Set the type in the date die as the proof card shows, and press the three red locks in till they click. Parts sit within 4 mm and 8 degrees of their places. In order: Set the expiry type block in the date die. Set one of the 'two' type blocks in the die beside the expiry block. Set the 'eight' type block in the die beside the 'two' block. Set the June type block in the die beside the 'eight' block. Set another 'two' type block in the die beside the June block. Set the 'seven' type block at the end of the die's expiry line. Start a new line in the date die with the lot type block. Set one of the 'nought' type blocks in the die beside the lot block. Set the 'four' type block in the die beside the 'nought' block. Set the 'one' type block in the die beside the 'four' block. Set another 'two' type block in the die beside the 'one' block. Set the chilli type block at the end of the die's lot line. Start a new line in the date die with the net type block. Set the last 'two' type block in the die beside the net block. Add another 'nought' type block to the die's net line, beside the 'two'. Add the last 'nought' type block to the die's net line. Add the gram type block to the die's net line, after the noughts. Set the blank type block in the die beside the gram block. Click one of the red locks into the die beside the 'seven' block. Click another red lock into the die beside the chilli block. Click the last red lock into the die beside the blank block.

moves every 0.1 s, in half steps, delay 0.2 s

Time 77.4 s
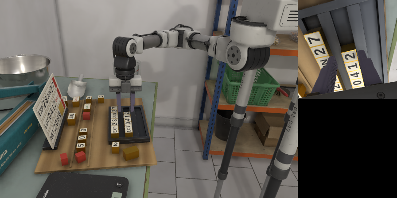C528 R478612447501600492599500513038e534562521

R390486557504500500500e463478477
R389496558504500500500
R389500558506500501500
R389502558506500501500
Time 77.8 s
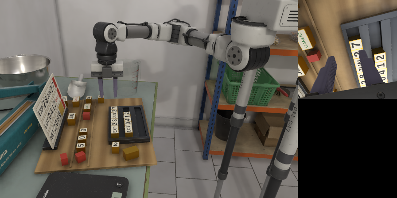C528 R458605457501600495599499513038e527557516

R390504557506500501500e447490456
R396510554505500503500e448488451
R418526541505500503500
R444546529
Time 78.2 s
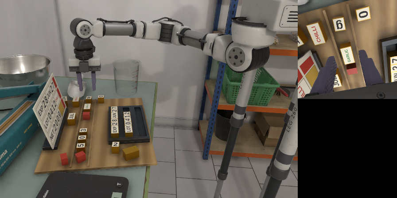C528 R437605468501600498599499513038e516555507

R473552514
R490544505
R500526500
hold
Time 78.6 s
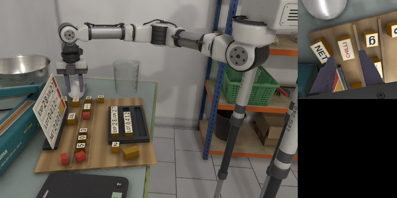C528 R427613474500600500599500513038e512560503

hold
hold
R499514497500498500500
R500530496
